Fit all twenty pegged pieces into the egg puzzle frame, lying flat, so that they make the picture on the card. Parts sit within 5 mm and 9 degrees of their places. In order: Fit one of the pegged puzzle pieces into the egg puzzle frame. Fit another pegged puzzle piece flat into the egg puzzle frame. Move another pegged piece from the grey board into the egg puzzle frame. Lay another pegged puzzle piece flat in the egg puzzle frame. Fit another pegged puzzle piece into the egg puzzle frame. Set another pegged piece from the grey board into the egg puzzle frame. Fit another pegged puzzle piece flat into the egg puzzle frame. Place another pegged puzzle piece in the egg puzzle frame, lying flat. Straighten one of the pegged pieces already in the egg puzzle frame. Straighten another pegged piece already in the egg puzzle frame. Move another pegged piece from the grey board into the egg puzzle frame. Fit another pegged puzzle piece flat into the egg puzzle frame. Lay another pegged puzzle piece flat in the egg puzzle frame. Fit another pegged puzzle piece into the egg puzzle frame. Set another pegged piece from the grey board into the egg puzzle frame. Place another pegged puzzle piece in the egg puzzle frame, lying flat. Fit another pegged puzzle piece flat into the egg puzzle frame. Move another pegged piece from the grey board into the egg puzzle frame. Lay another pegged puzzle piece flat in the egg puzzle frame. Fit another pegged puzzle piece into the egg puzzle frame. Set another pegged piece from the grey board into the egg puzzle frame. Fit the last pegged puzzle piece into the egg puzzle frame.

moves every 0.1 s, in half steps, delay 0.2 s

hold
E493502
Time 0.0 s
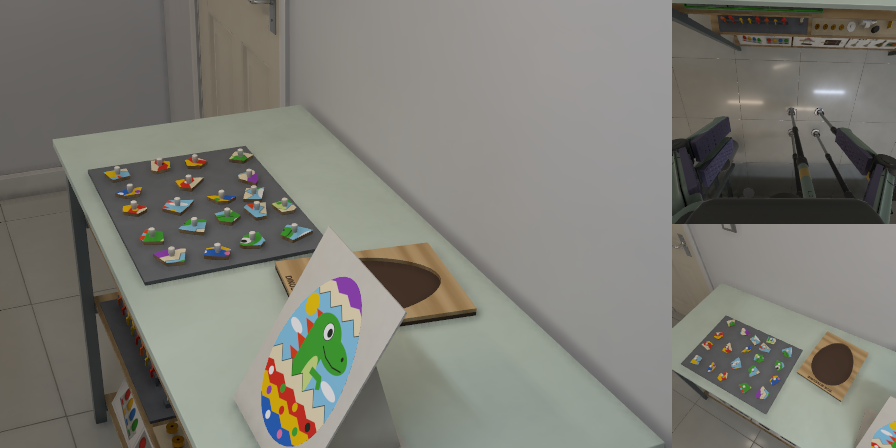C528 R336687672500600500542500409120e252657659

E478507
E465511
E466511
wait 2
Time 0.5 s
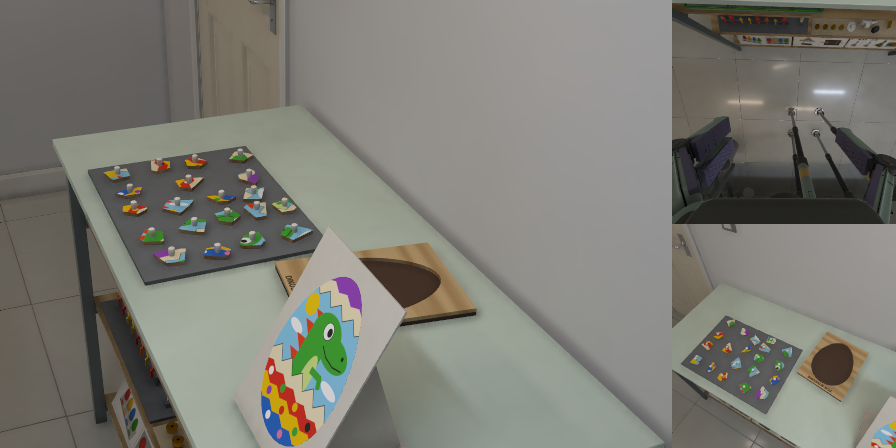C528 R336687672500600500542500409120e252657659

hold
hold
hold
hold
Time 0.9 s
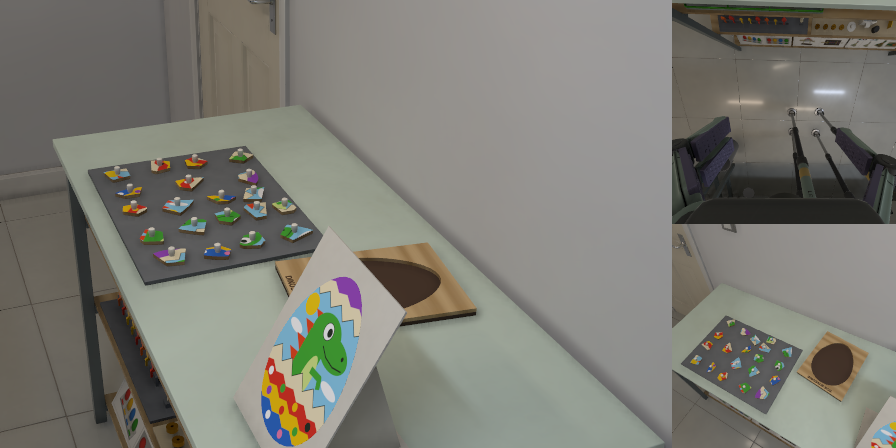C528 R336687672500600500542500409120e252657659

hold
B503499500
B512497499
B525493498
B537490497
B548486497
B556484497
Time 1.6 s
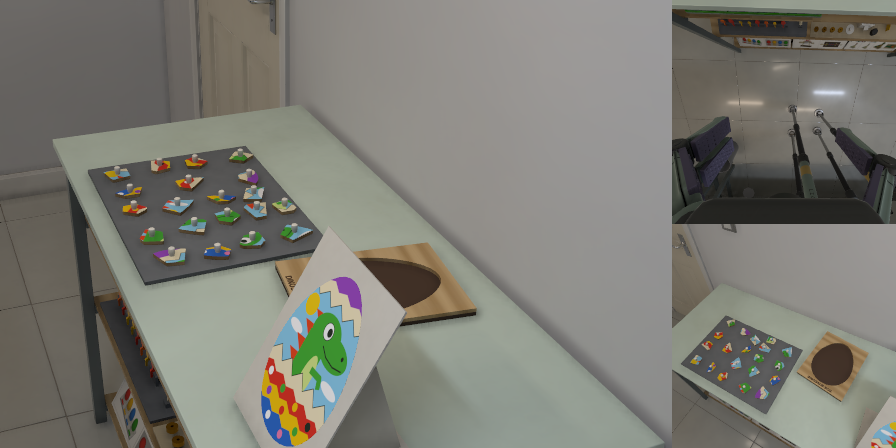C528 R338686672500600500542500409120e257657660

B562483496
B565482496
B565482495
B563482496
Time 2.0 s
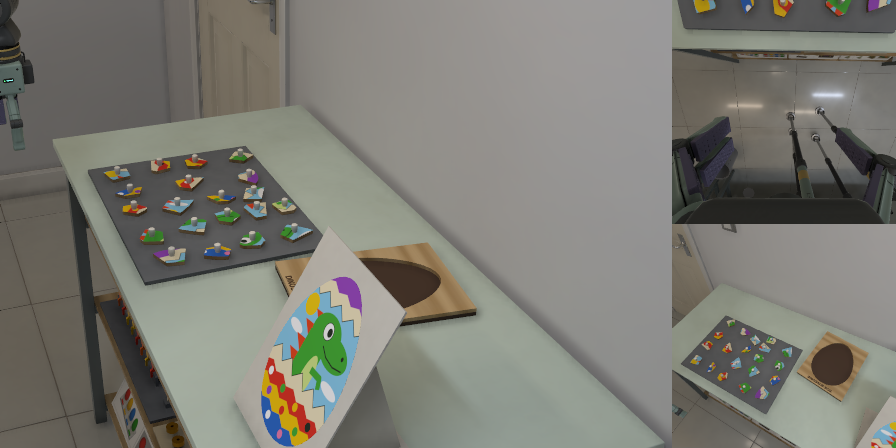C528 R364686675500600500541500409120e280657664

B556484496
B550486497
B540489497
B529492498
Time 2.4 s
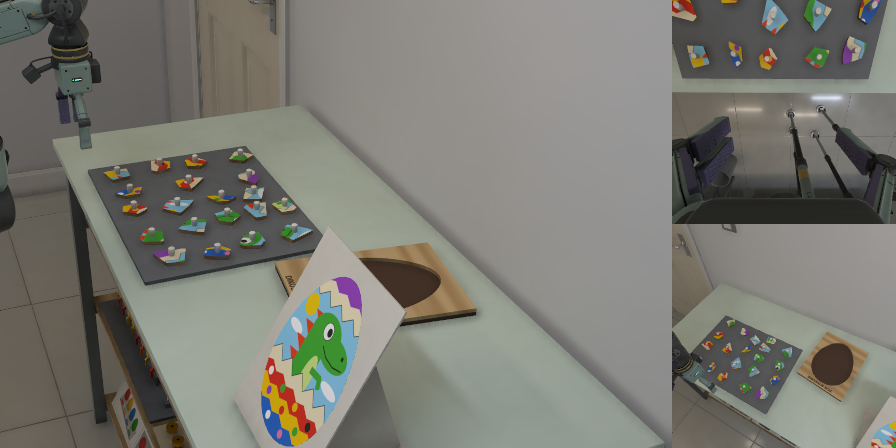C528 R392687679500600500540500408120e308657668

B516496499
hold
hold
hold
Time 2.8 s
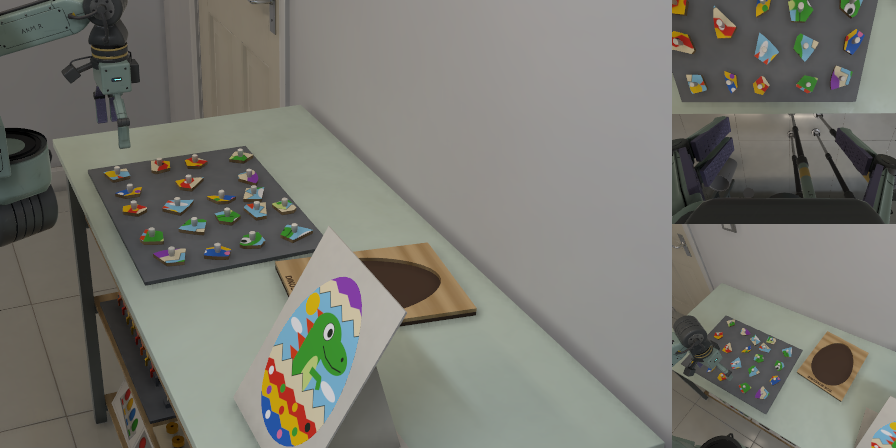C528 R406687680500600500539500408120e322657670

hold
hold
hold
R507500498500514500460e503488497
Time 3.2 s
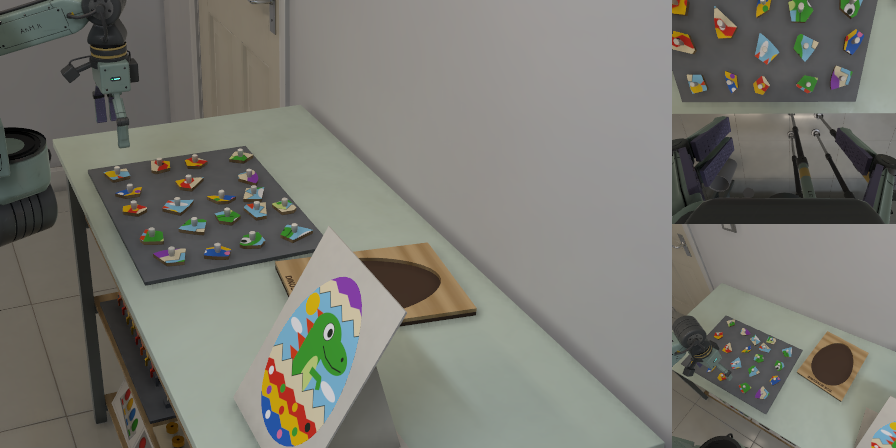C528 R406687680500600500539500408120e321657670

R514500497500530500460e508480496
R523500496500538500460e516488508
R529500496500540500460e526500522
R534500493500540500460e532498524
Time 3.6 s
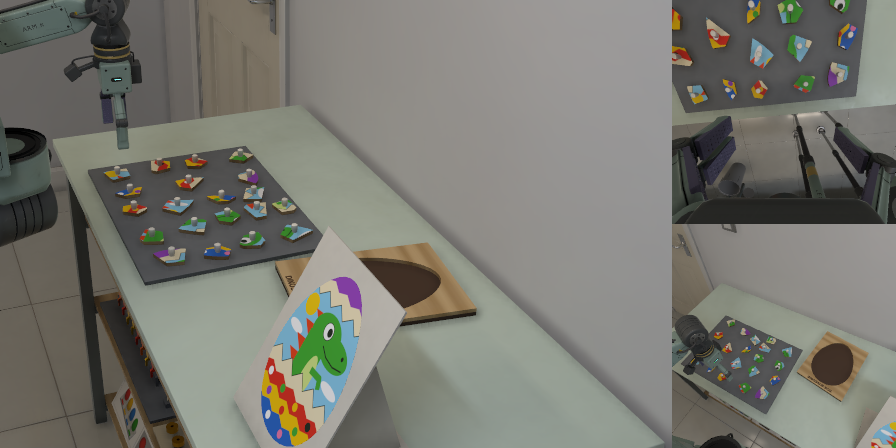C528 R407687680500600500527500404114e322655669

R539500493500542500460e529478513
R541500492500542500460e531478513
R539500493500540500460e534496523
R539500493501540498460e538510529
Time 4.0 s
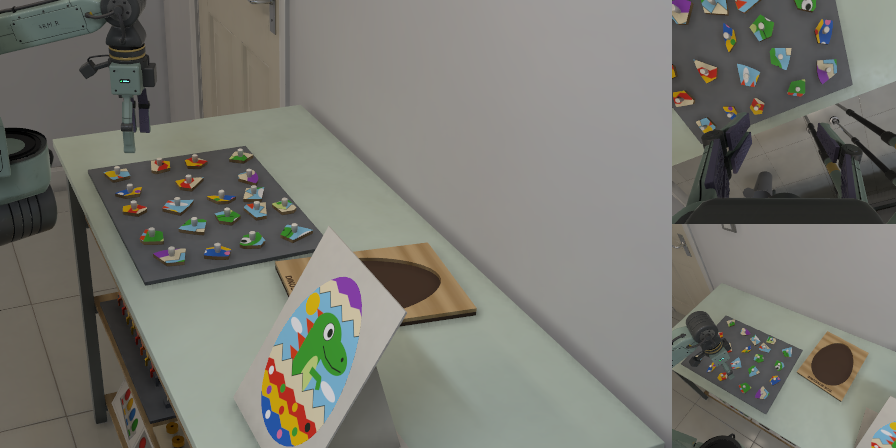C528 R415687678499600500497500400079e328653673

R541500494501540498463e540510530
R541500492500540500500e543506528
R539500493500540500500
R539500493500542500500
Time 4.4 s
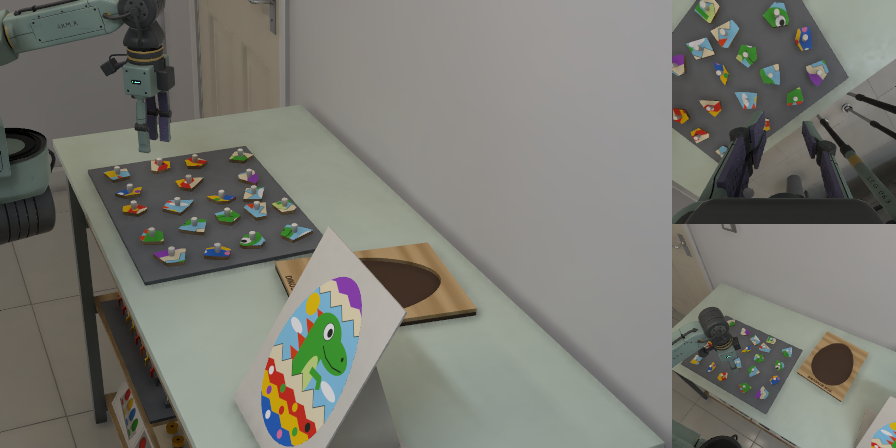C528 R423686677500600500469500405042e336653678

R539500493500542500500
R541500492500540500500e541498517
R541500492500540500500e528478504
R539500491501540498500e531480503
